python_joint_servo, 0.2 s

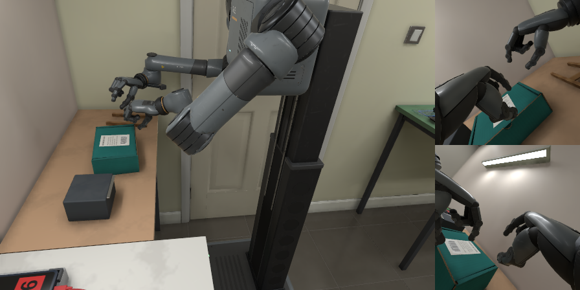R joints -11 31 13 97 118 -59 -82, 505 -291 164, 49 60 -64, 47 44 77, 26, tips 17 17 124, 26 75 125, 6 44 75, -13 40 67. L joints 43 7 -96 83 -27 -76 109, 446 -202 118, 45 -18 -87, -86 15 -48, 25, tips 17 -18 123, 26 -75 125, 6 -44 75, -13 -40 67. Torso joints 830. Base. Camera 328 766 626, -18 -83 -53, -98 17 6
right.servo_j([-0.193, 0.540, 0.230, 1.694, 2.059, -1.024, -1.430])
right.gripper.move(0.026)
right.move_thumb(0.017, 0.017, 0.124)
right.move_index(0.026, 0.075, 0.125)
right.move_middle(0.006, 0.044, 0.075)
right.move_ring(-0.013, 0.040, 0.067)
left.servo_j([0.750, 0.115, -1.668, 1.456, -0.475, -1.322, 1.909])
left.gripper.move(0.025)
left.move_thumb(0.017, -0.018, 0.123)
left.move_index(0.026, -0.075, 0.125)
left.move_middle(0.006, -0.044, 0.075)
left.move_ring(-0.013, -0.040, 0.067)
torso.move(0.830)
base.move(0.000, 0.000, 0.000)

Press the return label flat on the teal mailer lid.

right.servo_j([-0.193, 0.541, 0.230, 1.695, 2.059, -1.023, -1.427])
right.gripper.move(0.025)
right.move_thumb(0.017, 0.018, 0.124)
left.servo_j([0.806, 0.226, -1.646, 1.500, -0.418, -1.100, 1.887])
